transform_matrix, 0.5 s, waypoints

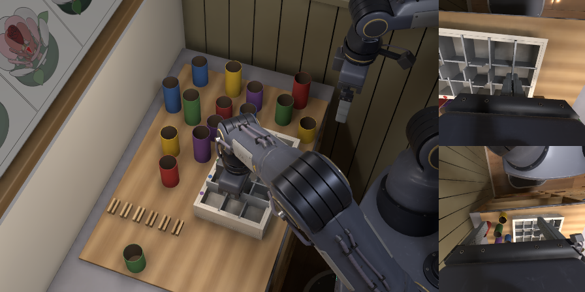R 260 -212 261, 0 0 -100, 1 100 0, 110. L 435 -18 74, 1 0 -100, 4 100 0, 2. Base. Camera 235 605 1183, 21 -54 -82, -94 -34 -1
right matrix: -1.000 0.008 0.005 0.260 0.008 1.000 0.004 -0.212 -0.005 0.004 -1.000 0.261; gripper: 0.110
left matrix: -0.999 0.042 0.007 0.435 0.042 0.999 -0.001 -0.018 -0.007 -0.001 -1.000 0.074; gripper: 0.002
base: 0.000 0.000 0.000

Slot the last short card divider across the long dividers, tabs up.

right matrix: -1.000 0.008 0.005 0.260 0.008 1.000 0.003 -0.212 -0.005 0.003 -1.000 0.261
left matrix: -0.999 0.042 0.007 0.436 0.042 0.999 0.000 -0.018 -0.007 0.000 -1.000 0.061; gripper: 0.000
